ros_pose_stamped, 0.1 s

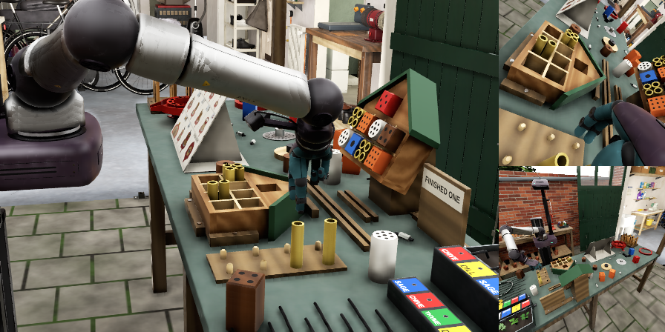R 506 -157 145, 0 0 -100, 24 97 0, 48, tips 15 15 124, 24 79 126, 6 78 125, -10 40 66, -21 39 60. Base. Camera 158 -1192 561, 23 92 -31, 97 -23 2
pose: {position: {x: 0.5064, y: -0.1567, z: 0.1453}, orientation: {x: -0.121, y: -0.993, z: 0.002, w: 0.000}}
gripper: {position: 0.0482}
thumb: {thumb_x: 0.0152, thumb_y: 0.0153, thumb_z: 0.1245}
index: {index_x: 0.0242, index_y: 0.0787, index_z: 0.1256}
middle: {middle_x: 0.0061, middle_y: 0.0783, middle_z: 0.1255}
ring: {ring_x: -0.0098, ring_y: 0.0403, ring_z: 0.0661}
little: {little_x: -0.0215, little_y: 0.0389, little_z: 0.0598}
base: {forward: 0.0000, left: 0.0000, turn_left: 0.000}

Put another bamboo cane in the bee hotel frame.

pose: {position: {x: 0.5068, y: -0.1563, z: 0.1425}, orientation: {x: -0.121, y: -0.993, z: 0.002, w: 0.000}}
gripper: {position: 0.0463}
thumb: {thumb_x: 0.0153, thumb_y: 0.0178, thumb_z: 0.1245}
index: {index_x: 0.0237, index_y: 0.0758, index_z: 0.1256}
middle: {middle_x: 0.0061, middle_y: 0.0759, middle_z: 0.1255}
ring: {ring_x: -0.0098, ring_y: 0.0404, ring_z: 0.0657}
little: {little_x: -0.0213, little_y: 0.0389, little_z: 0.0598}
